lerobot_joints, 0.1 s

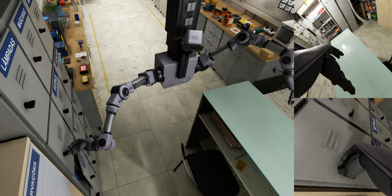R joints -52 127 53 -119 76 39, 392 -867 1310, 26 -96 4, -91 -26 -32, 10, tips 11 31 125, 21 52 123, 5 59 125, -12 64 122, -29 52 109. L joints -22 146 66 -21 52 163, 592 425 1460, 0 0 -100, -100 0 0, 96, tips 15 12 123, 26 -105 124, 5 -106 125, -16 -106 122, -40 -102 103. Torso joints 634. Base. Camera 982 -620 2248, -63 24 -74, 36 93 0
{"right_j1.pos": -51.7, "right_j2.pos": 126.7, "right_j3.pos": 52.9, "right_j4.pos": -119.0, "right_j5.pos": 75.5, "right_j6.pos": 39.1, "right_grip.pos": 10, "right_thumb_x.pos": 11.0, "right_thumb_y.pos": 30.9, "right_thumb_z.pos": 124.7, "right_index_x.pos": 20.9, "right_index_y.pos": 51.6, "right_index_z.pos": 123.5, "right_middle_x.pos": 5.0, "right_middle_y.pos": 59.5, "right_middle_z.pos": 125.2, "right_ring_x.pos": -12.3, "right_ring_y.pos": 64.0, "right_ring_z.pos": 122.0, "right_little_x.pos": -29.1, "right_little_y.pos": 51.9, "right_little_z.pos": 109.5, "left_j1.pos": -22.1, "left_j2.pos": 146.1, "left_j3.pos": 66.2, "left_j4.pos": -21.2, "left_j5.pos": 52.2, "left_j6.pos": 163.4, "left_grip.pos": 100, "left_thumb_x.pos": 15.0, "left_thumb_y.pos": 12.0, "left_thumb_z.pos": 123.1, "left_index_x.pos": 25.9, "left_index_y.pos": -105.4, "left_index_z.pos": 124.4, "left_middle_x.pos": 5.0, "left_middle_y.pos": -106.2, "left_middle_z.pos": 125.3, "left_ring_x.pos": -16.1, "left_ring_y.pos": -106.4, "left_ring_z.pos": 121.7, "left_little_x.pos": -39.7, "left_little_y.pos": -102.0, "left_little_z.pos": 103.2, "t1.pos": 633.6, "forward.pos": 0.0, "left.pos": 0.0, "turn_left.pos": 0.0}

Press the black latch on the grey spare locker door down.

{"right_j1.pos": -53.6, "right_j2.pos": 127.6, "right_j3.pos": 51.7, "right_j4.pos": -119.5, "right_j5.pos": 76.4, "right_j6.pos": 32.3, "right_grip.pos": 11, "right_thumb_x.pos": 10.0, "right_thumb_y.pos": 29.9, "right_thumb_z.pos": 124.7, "right_index_x.pos": 20.7, "right_index_y.pos": 50.6, "right_index_z.pos": 122.6, "right_middle_x.pos": 5.0, "right_middle_y.pos": 60.0, "right_middle_z.pos": 125.6, "right_ring_x.pos": -12.2, "right_ring_y.pos": 64.4, "right_ring_z.pos": 121.4, "right_little_x.pos": -29.1, "right_little_y.pos": 53.8, "right_little_z.pos": 109.5, "left_j1.pos": -22.2, "left_j2.pos": 146.2, "left_j3.pos": 66.1, "left_j4.pos": -21.1, "left_j5.pos": 52.2, "left_j6.pos": 163.4, "left_grip.pos": 100, "left_thumb_x.pos": 15.0, "left_thumb_y.pos": 11.9, "left_thumb_z.pos": 123.1, "left_index_x.pos": 25.9, "left_index_y.pos": -105.4, "left_index_z.pos": 124.4, "left_middle_x.pos": 5.0, "left_middle_y.pos": -106.2, "left_middle_z.pos": 125.3, "left_ring_x.pos": -16.1, "left_ring_y.pos": -106.4, "left_ring_z.pos": 121.7, "left_little_x.pos": -39.7, "left_little_y.pos": -102.0, "left_little_z.pos": 103.2, "t1.pos": 633.5, "forward.pos": -0.2, "left.pos": 0.1, "turn_left.pos": 0.0}
